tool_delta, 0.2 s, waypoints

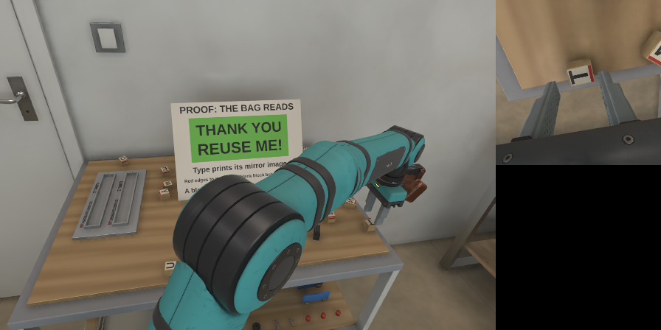R 386 561 610, 0 100 0, -21 0 98, 43. Camera 631, 3 56 83, 100 -5 0

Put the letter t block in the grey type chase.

R499502512500500500500
